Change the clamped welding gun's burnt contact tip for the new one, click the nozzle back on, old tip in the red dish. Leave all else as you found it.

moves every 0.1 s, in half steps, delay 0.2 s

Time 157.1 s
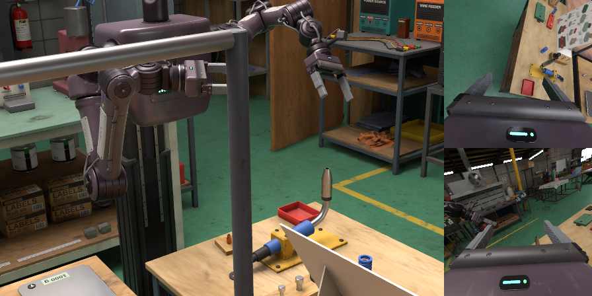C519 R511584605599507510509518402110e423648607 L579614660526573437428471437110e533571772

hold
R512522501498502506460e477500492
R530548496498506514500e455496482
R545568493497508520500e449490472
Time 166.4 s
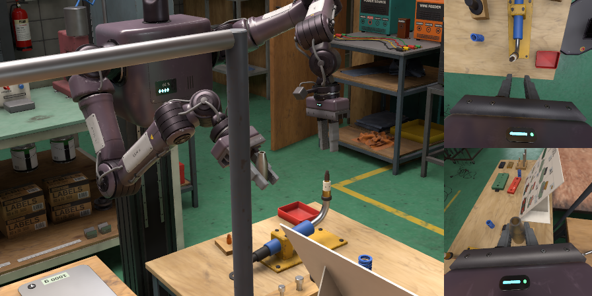C519 R522624537559560446432500426025e431643601 L564632604504599490456511589026e568549684

R482492481 L497514497506524502500
L499504504
hold
hold
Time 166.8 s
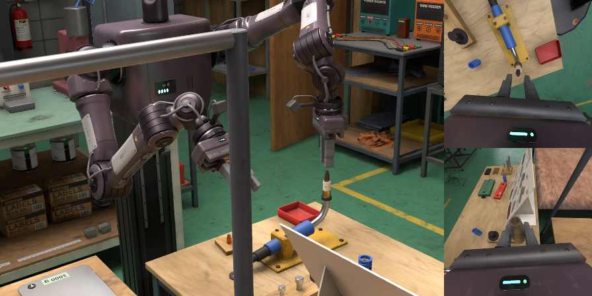C519 R513622526554559440426500433025e428642598 L562637597500600500491500600026e561547670

R498498501
hold
L497498503
hold
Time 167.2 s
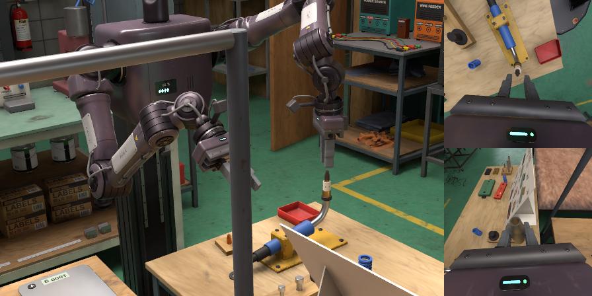C519 R513622527554559440426500433025e428642598 L562637597500600500491500600026e561547670

hold
hold
L498498501500498500500
L498504501500492500500
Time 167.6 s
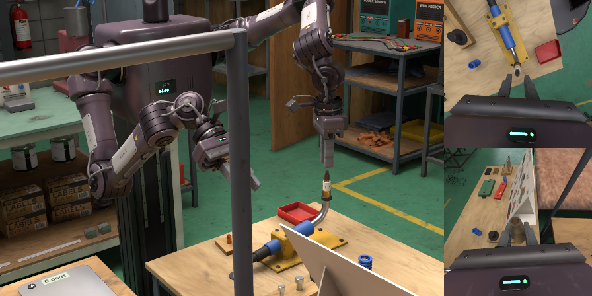C519 R513622527554559440426500433025e428642598 L562637597500600500490500600026e561547670

L498510501500482500500
L499514502500474500500
L499516502500470500500
L499518502500466500500
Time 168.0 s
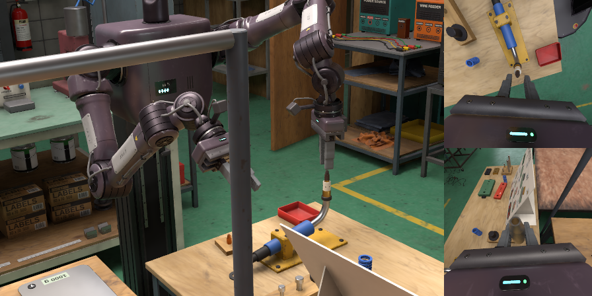C519 R513622527554559440426500433025e428642598 L561639597500600500478500598026e562549669

L499518502500466500500
L499518502500468500500
L498514501500470500500
L498512501500476500500
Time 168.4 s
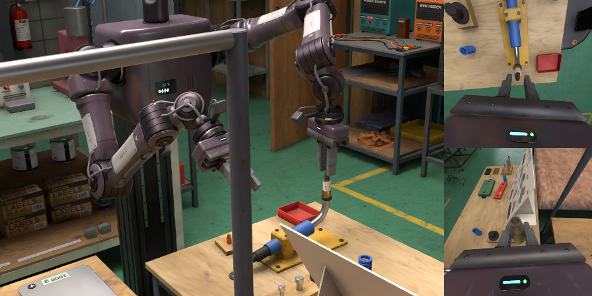C519 R513622527554559440426500433025e428642598 L562644597500600500454500589026e564553669

L499508502498484499500
L499506502498492499500
L497506503
L498504501
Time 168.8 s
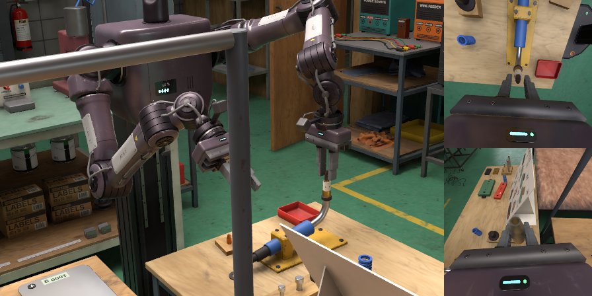C519 R513622527554559440426500433025e428642598 L562646597500600500442500582026e564555669

hold
hold
L499498504500500500474
hold
hold
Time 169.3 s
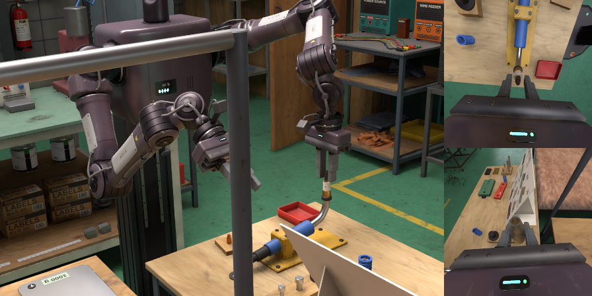C519 R513622527554559440426500433025e428642598 L562647597500600500442500582026e565555669

hold
hold
hold
L497500503500496500500
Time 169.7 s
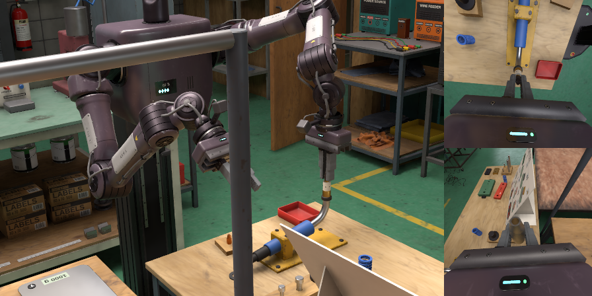C519 R513622526554559440426500433025e428642598 L562647597500600500442500582010e565555669

L497500503500476500500
L497500503500452500500
L497498503500428500500e500510492
L497498503500408500500e496502491
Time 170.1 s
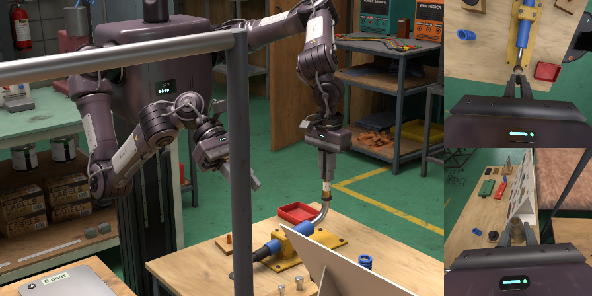C519 R513622527554559440426500433025e428642598 L562647597500600500428500570009e565557669

L497498503500400500500e496504491
L497498503500400500500e494502490
L497498503500400500500e496502491
L497498503500400500500e496500491
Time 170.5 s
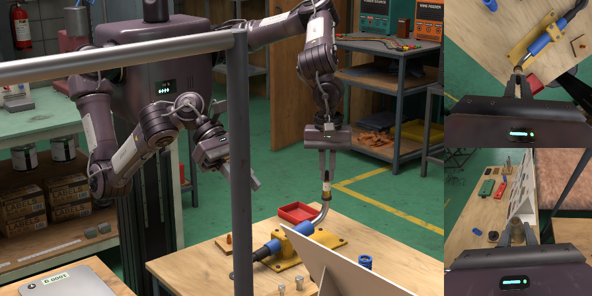C519 R513622527554559440426500433025e428642598 L562647597500600500400500503009e565557669

L497498503500400500500
L497498503500400500500e496504491
L497498503500400500500
L497498503500400500500e494500490
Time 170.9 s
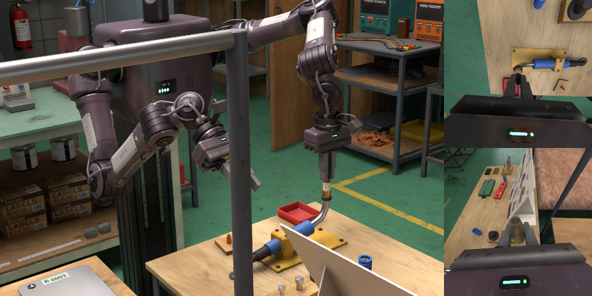C519 R513622527554559440426500433025e427642598 L562647597500600500426500432009e565557669

L497498503499400502500
L497498503500400500500e494498492
L497498503500400500500
L497498503500400500500e496502491
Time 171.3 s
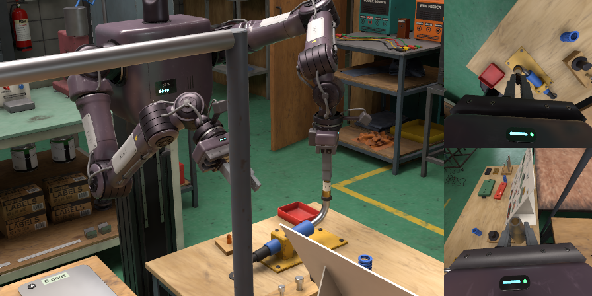C519 R513622527554559440426500433025e428642598 L562647597500600500494500400009e565556669

L497498503499400502500e496500491
L497498503500400500500e496500493
L497498503500400500500e496504491
L497498503500400500500e498504493
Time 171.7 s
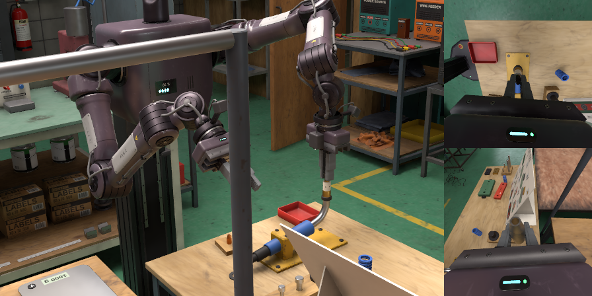C519 R513622527554559440426500433025e428642598 L562647597500600500565500424009e565556669

L497498503500400500500e498504493
L497498503500400500500e498506493
L497498503500400500500e497502495
L497498503500400500500e498504493
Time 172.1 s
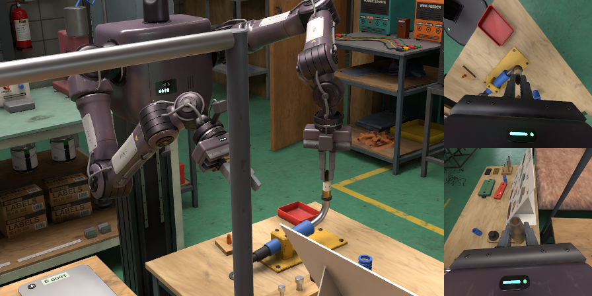C519 R513622527554559440426500433025e428642598 L562647597500600500600500491009e565557669

L497498503500398500500e497500495
L497498503500406500510
L497498503500442500500
hold
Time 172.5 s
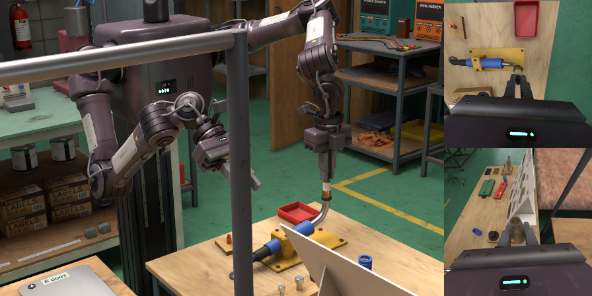C519 R513622527554559440426500433025e428642598 L562647597500600500579500562009e565557669

hold
hold
L499500502500500500500
hold
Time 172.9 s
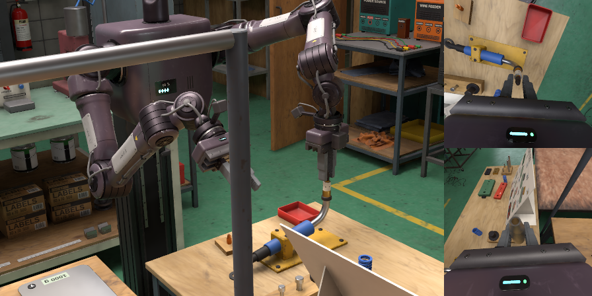C519 R513622527554559440426500433025e428642598 L562646597500600500573500568019e566558669

hold
hold
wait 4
L497498503500544500500e491488494
L497496503500590500500
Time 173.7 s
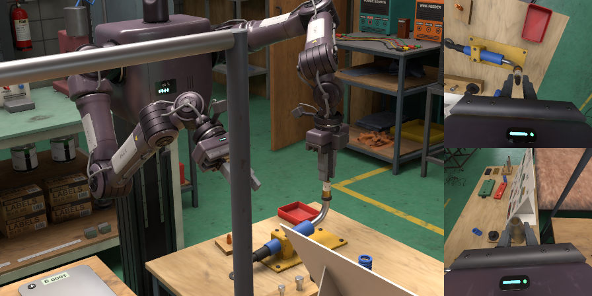C519 R513622527554559440426500433025e428642598 L562647597500600500573500568019e566558669

L498496501500604500500
L499498502500604500500e486480490
L498500501500604500500
L498498501498604499500
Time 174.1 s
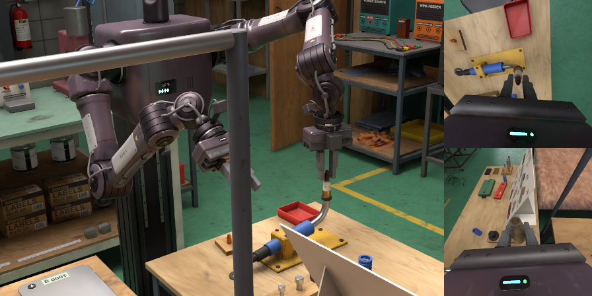C519 R513622527554559440426500433025e428642598 L562646597500600500599500511019e563553668

L499498502500604500500e493494494
L499498502500604500500e496502493
L499500504500604500500
L497498503500604500500e499504496
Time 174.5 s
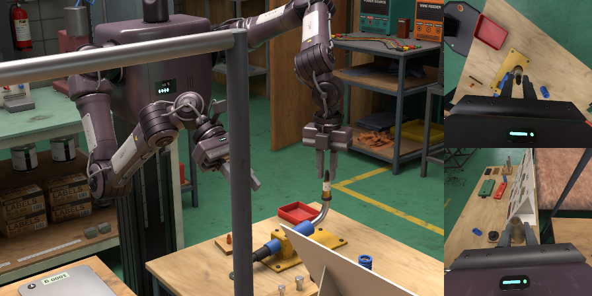C519 R513622527554559440426500433025e428642598 L562646597500600500577500436019e562551668

L498498501500604500500
L499500502500604500500e500508494
L498498501500604500500
L498498501500604500500e497502495
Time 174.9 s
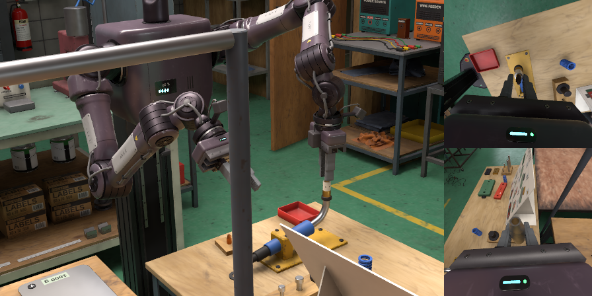C519 R513622527554559440426500433025e428642598 L562647597500600500507500400019e562551668

L499498502498604499500e501506496
L499498504500604500500e499504496
L499498504500606500500e500506494
L498498501500604500500
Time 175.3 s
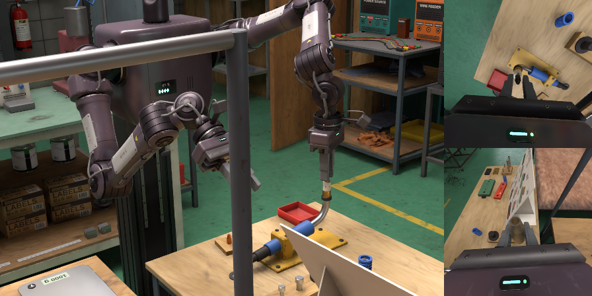C519 R513622527554559440426500433025e428642598 L562646597500600500433500425019e562550668

L498500501500604500500e498504493
L498498501500604500500e502510494
L499498502500604500500
L499500502500606500500e497502495
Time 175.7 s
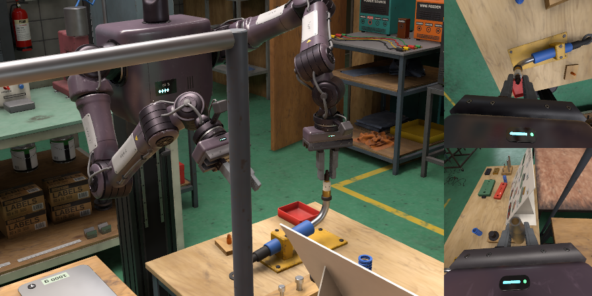C519 R513622527554559440426500433025e428642598 L562646597500600500400500497019e562551668

L497498503500606500500
L499498504500604500500e501506496
L499498502500604500500
L499500502500596500500
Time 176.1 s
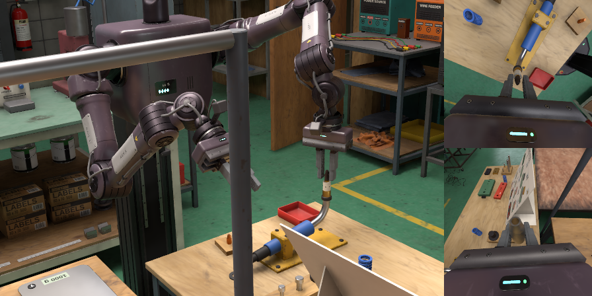C519 R513622527554559440426500433025e428642598 L562646597500600500429500570019e562550668

L498498501500560500500
L498498501500520500500
hold
L499498504500500500480
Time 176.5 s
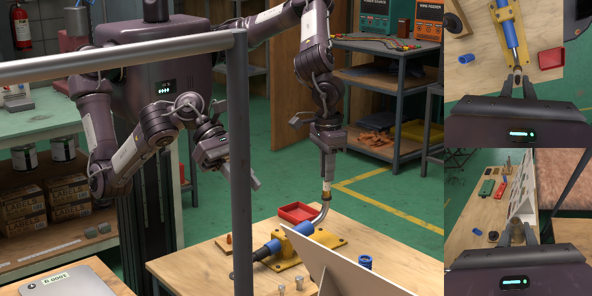C519 R513622527554559440426500433025e428642598 L562646597500600500477500597019e561548668

hold
hold
hold
hold
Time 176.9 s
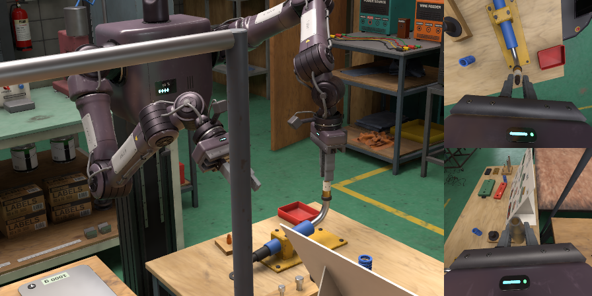C519 R513622527554559440426500433025e428642598 L562646597500600500478500598011e561548668

hold
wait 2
L497498503500454500500
L497498503500410500500
L497498503500398500500
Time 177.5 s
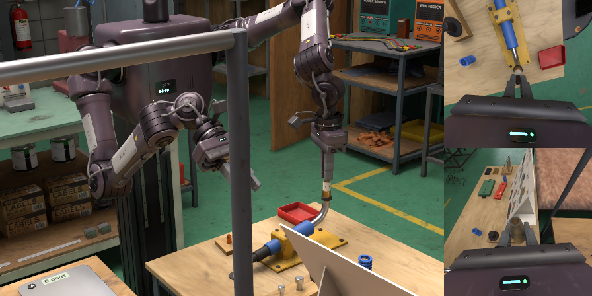C519 R513622526554559440426500433025e428642598 L562646597500600500478500597009e561548668

L497498503500396500500
L497498503500396500500
L497498503500396500500
L497498505500398500500e503512497
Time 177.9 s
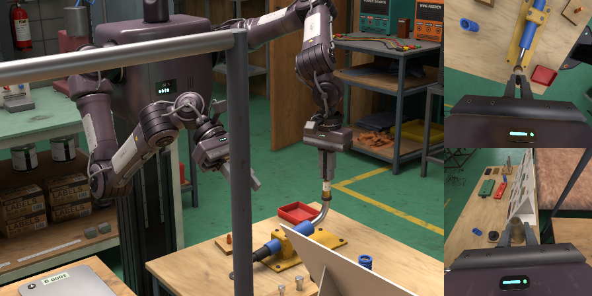C519 R513622527554559440426500433025e428642598 L562646597500600500413500549009e564555668

L497498505500398500500e499504496
L497498505500396500500e499506496
L497498505500396500500e498504493
L497498505500398500500e498504493
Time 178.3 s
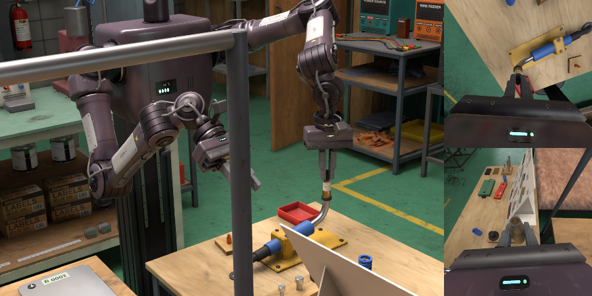C519 R513622526554559440426500433025e428642598 L562646596500600500404500472009e565556669

L497498505500398500500e496500493
L497498505500396500500e496502493
L497498503500396500500e496502491
L497498503500398500500e498504493
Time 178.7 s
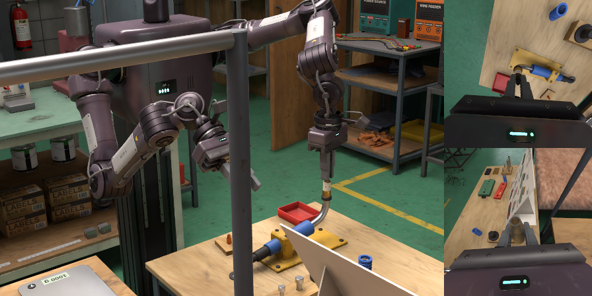C519 R513622527554559440426500433025e428642598 L562646597500600500453500412009e565556669

L497498503500398500500e496500493
L497498503500396500500e496502493
L497498503500396500500e496500493
L497498503500396500500e498504493
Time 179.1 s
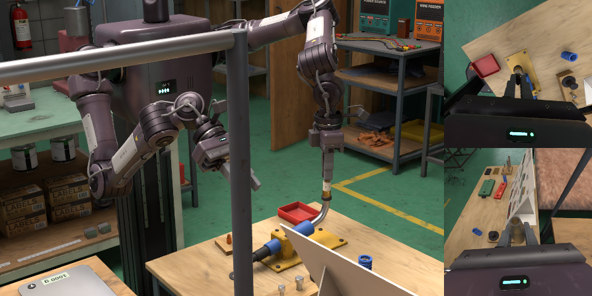C519 R513622527554559440426500433025e428642598 L562646597500600500530500405009e565556669

L497498503500398500500e496502491
L497498503500398500500e498504493
L497498503500396500500e496500493
L497498503500396500500e496502493
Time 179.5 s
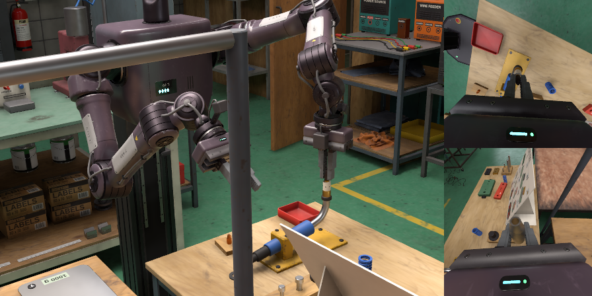C519 R513622527554559440426500433025e428642598 L562646597500600500589500454009e565556669

L497498503500398500500e496500493
L497498503500396500500
L497498503500404500510
L497498503500442500500
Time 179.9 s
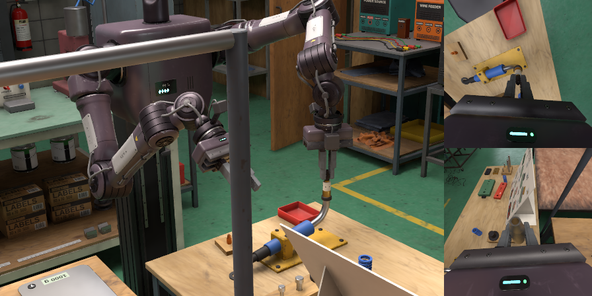C519 R513622527554559440426500433025e428642598 L562646597500600500595500532009e565557669

L497498503500480500500
hold
hold
L499500502
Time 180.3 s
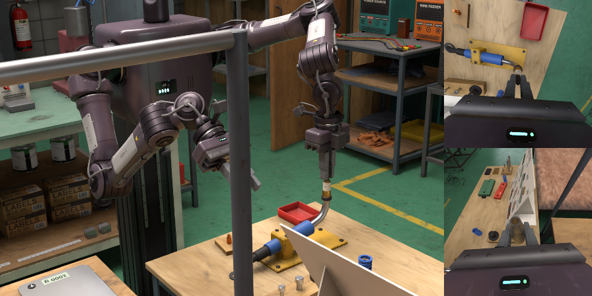C519 R513622527554559440426500433025e428642598 L562646597500600500577500564012e566559669

hold
hold
hold
hold
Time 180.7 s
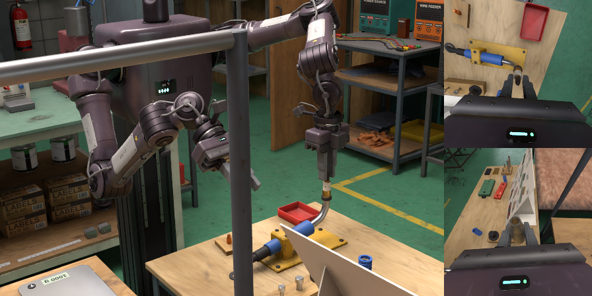C519 R513622527554559440426500433025e428642598 L562646597500600500577500564019e566559669

L497498503500544500500e491486494
L498498501500590500500
L498496501500604500500
L498498501500604500500e486480490
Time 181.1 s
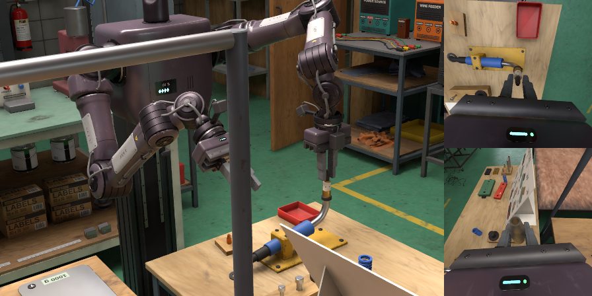C519 R513622527554559440426500433025e428642598 L562646597500600500594500535019e565556669

L499498502500604500500
L499498502500604500500
L499498504500604500500
L499498502500604500500e491494494
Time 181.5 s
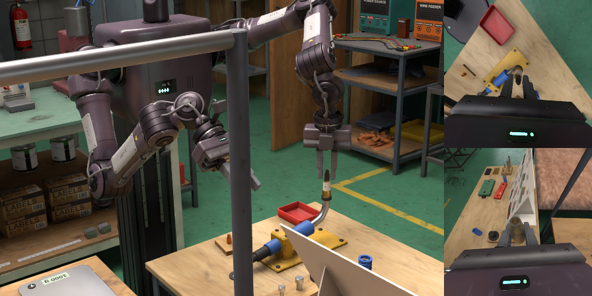C519 R513622527554559440426500433025e428642598 L562646597500600500590500456019e563552668

L498498501500604500500e500508494
L498500501500604500500
L499500504500604500500e499502496
L497498503498604499500
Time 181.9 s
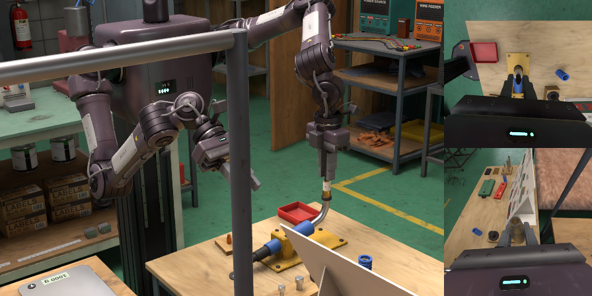C519 R513622527554559440426500433025e428642598 L562646597500600500531501405019e562551668

L498498501500604500500e497502495
L499498502500606500500e498508491
L499500502500604500500
L499500502500604500500e499504496
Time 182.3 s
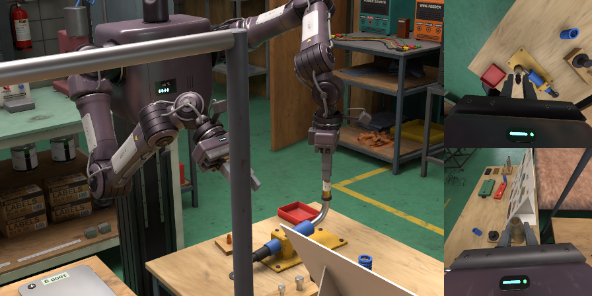C519 R513622527554559440426500433025e428642598 L562646597500600500462500407019e562550668

L498496501500604500500
L497498503500604500500e499504496
L497498503500604500500
L499498502500606500500e499504496
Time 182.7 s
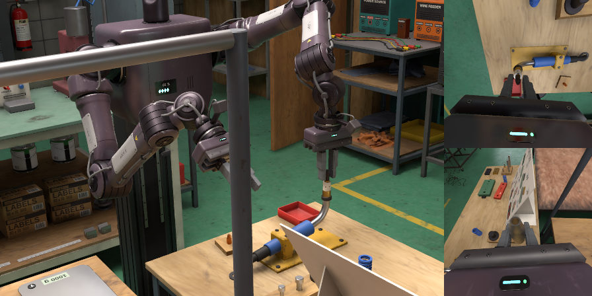C519 R513622527554559440426500433025e428642598 L562646597500600500404500473019e562550668

L499498502498604499500e503510497
L499500502500604500500e499506496
L499500502500604500500e498504493
L498498501500604500500e498504493
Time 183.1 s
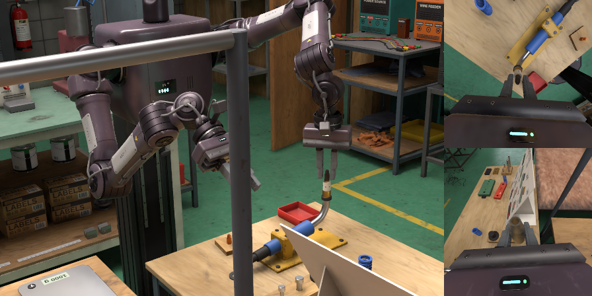C519 R513622527554559440426500433025e428642598 L562646597500600500414500551019e562550668

L497498503500604500500e500506494
L497498503500598500500
L499498502500560500500
L499498502500520500500
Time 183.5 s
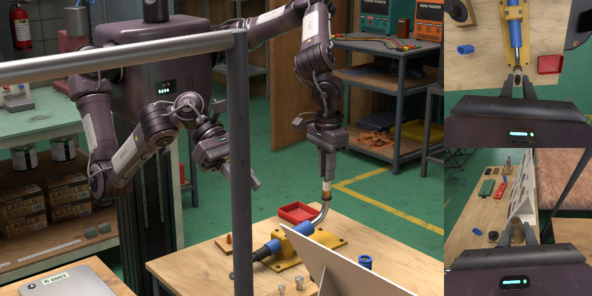C519 R513622527554559440426500433025e428642598 L562646597500600500475500597019e562550668

hold
L499498502500500500480
hold
hold
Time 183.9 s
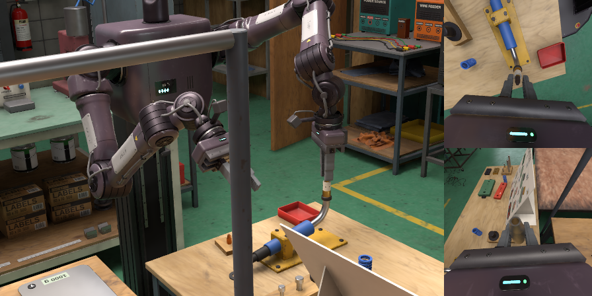C519 R513622527554559440426500433025e428642598 L562646597500600500484500599019e561549668

hold
hold
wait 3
L497498503500456500500
L497498503500410500500
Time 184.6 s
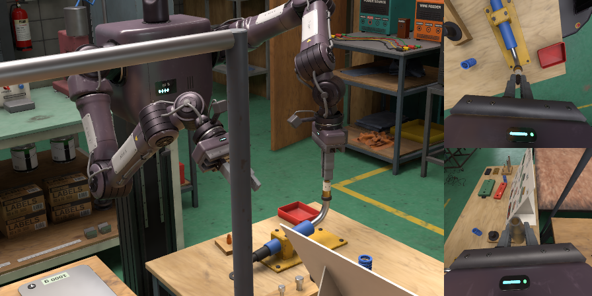C519 R513622527554559440426500433025e428642598 L562646597500600500484500599009e561549668

L497498503500396500500
L497498503500396500500
L497498503500396500500
L497498503500396500500e503518495
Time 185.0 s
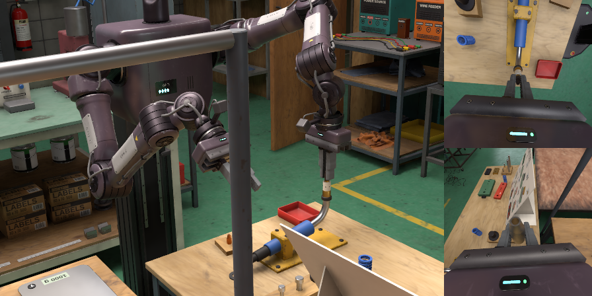C519 R513622527554559440426500433025e428642598 L562646597500600500435500576009e564553668

L497498503500394500500e498504493
L497498503500394500500e498502493
L497498503500396500500e496502491
L497498503500396500500e496504491
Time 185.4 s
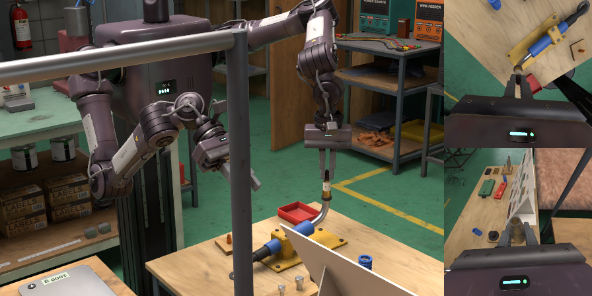C519 R513622527554559440426500433025e428642598 L562646597500600500400500495009e565556669

L497498503500396500500e496502493
L497498503500396500500e496504491
L497498503500394500500e496502491
L497498503500394500500e498502493
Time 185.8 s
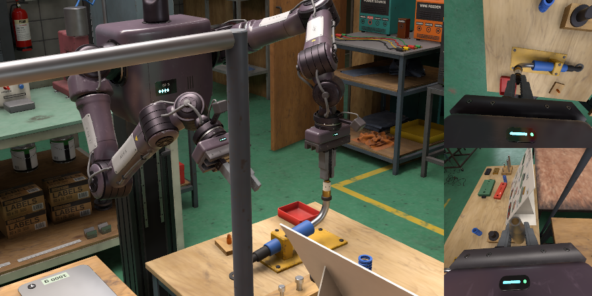C519 R513622527554559440426500433025e428642598 L562646597500600500434500425009e565556669

L497498503500396500500e496500493
L497498503500396500500e496504491
L497498503500396500500e496502493
L497498503499394502500e498504493
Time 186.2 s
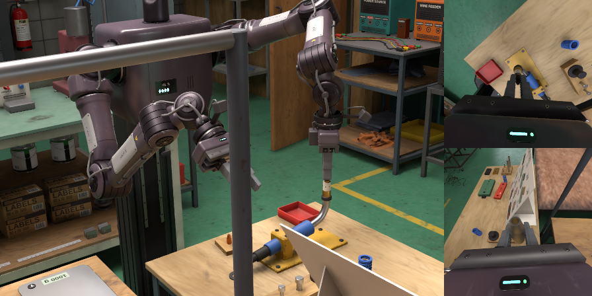C519 R513622527554559440426500433025e428642598 L562646597500600500509500400009e565556669

L497498503500394500500e496500493
L497498503500396500500e498504493
L497498503500396500500e498504493
L497498503500394500500e498504493
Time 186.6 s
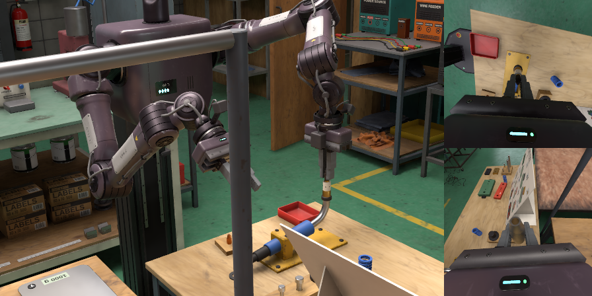C519 R513622527554559440426500433025e428642598 L562646597500600500578500438009e565556669

L497498503500394500500e498504493
L497498503500396500500e498504493
L497498503500396500500e496500493
L497498503500402500510
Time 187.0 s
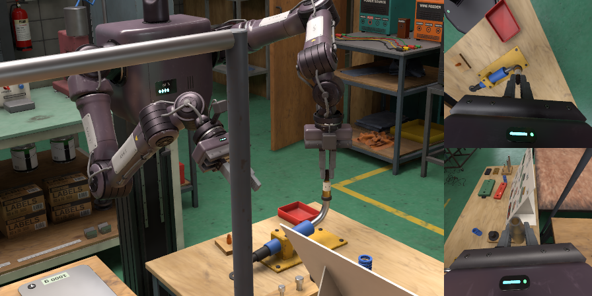C519 R513622527554559440426500433025e428642598 L562646597500600500599500514009e565556669

L497498503500440500500
L497500503500480500500
hold
hold
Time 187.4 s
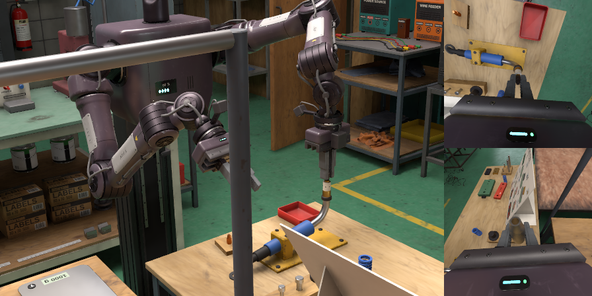C519 R513622527554559440426500433025e428642598 L562646597500600500576500565020e565557669

L499498502
hold
hold
hold
L498498501500544500500e491488494
